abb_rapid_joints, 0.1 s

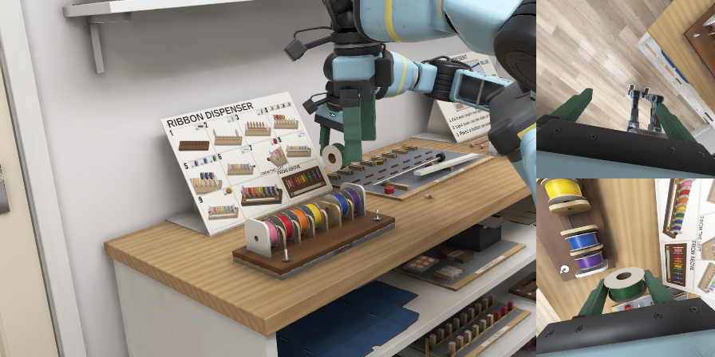R joints 134 48 -85 100 -93 100 -9, 559 -282 150, 17 -11 -98, 85 -49 20, 62. L joints 17 132 48 108 137 -97 45, 393 284 320, 0 0 -100, 0 -100 0, 110. Torso joints 309. Base. Camera 240 1131 523, 32 -91 -28, -95 -30 -8
T_ROB_R: MoveAbsJ [133.6,48.4,-84.6,100.1,-92.7,100.4,-9.4], vmax, fine, tool0;
T_ROB_R: g_MoveTo 61.7;
T_ROB_L: MoveAbsJ [17.4,132.2,47.9,108.1,136.5,-97.2,45.2], vmax, fine, tool0;
T_ROB_L: g_MoveTo 110.0;
Set_torso [308.7];
Set_base [0.0,0.0,0.0];

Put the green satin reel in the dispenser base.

T_ROB_R: MoveAbsJ [132.8,41.6,-84.2,98.9,-92.7,100.5,-3.8], vmax, fine, tool0;
T_ROB_R: g_MoveTo 49.8;
T_ROB_L: MoveAbsJ [17.4,132.1,47.9,108.2,136.5,-97.2,45.2], vmax, fine, tool0;
